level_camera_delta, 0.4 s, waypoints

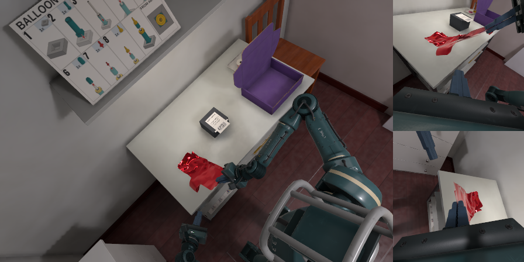R -113 1081 275, -76 65 0, -55 -64 53, 2. L -213 1131 136, 18 52 83, 98 0 -21, 0. Base. Camera 1247, -18 88 43, 98 20 0

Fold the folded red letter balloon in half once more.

R500410490489500489498 L500500500 B500500500
